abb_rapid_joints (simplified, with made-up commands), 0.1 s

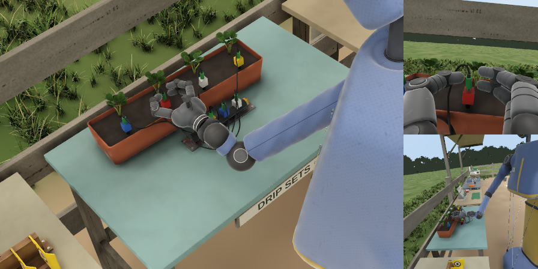R joints 23 32 -66 91 69 -28 116, 868 -271 166, 96 -28 0, -28 -96 1, 24, tips 0 -24 158, 15 23 160, -15 23 160. Torso joints 916. Base. Camera -219 844 1622, 44 -52 -73, -82 -56 -10
MoveAbsJ [23.0,32.1,-65.8,91.2,69.1,-27.8,116.4], v10, fine, tool0;
g_MoveTo 24.4;
Set_thumb [0.0,-23.9,158.5];
Set_index [15.2,23.0,160.2];
Set_middle [-15.2,22.9,159.9];
Set_torso [916.4];
Set_base [0.0,0.0,0.0];

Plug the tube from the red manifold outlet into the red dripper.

g_MoveTo 16.2;
Set_thumb [0.0,-19.9,158.5];
Set_index [15.2,18.0,160.2];
Set_middle [-15.2,17.9,159.9];
